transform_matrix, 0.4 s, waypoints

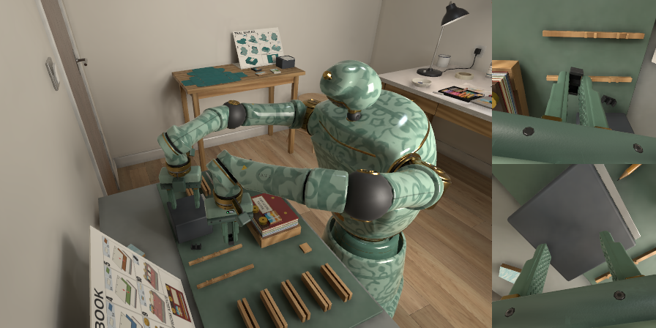R 688 -92 109, -1 1 -100, -92 38 1, 59. L 618 93 114, 1 -1 -100, 98 -21 1, 13. Base. Camera 799 627 699, -33 -77 -54, -91 41 -2
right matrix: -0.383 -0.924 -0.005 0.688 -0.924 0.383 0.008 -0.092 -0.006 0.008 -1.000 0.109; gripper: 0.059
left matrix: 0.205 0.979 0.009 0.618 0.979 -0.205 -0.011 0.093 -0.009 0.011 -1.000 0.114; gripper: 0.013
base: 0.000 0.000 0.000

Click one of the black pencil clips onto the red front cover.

right matrix: -0.384 -0.923 -0.005 0.689 -0.923 0.384 0.008 -0.092 -0.006 0.008 -1.000 0.109
left matrix: 0.781 0.625 -0.001 0.517 0.625 -0.781 -0.004 0.067 -0.003 0.002 -1.000 0.127; gripper: 0.000
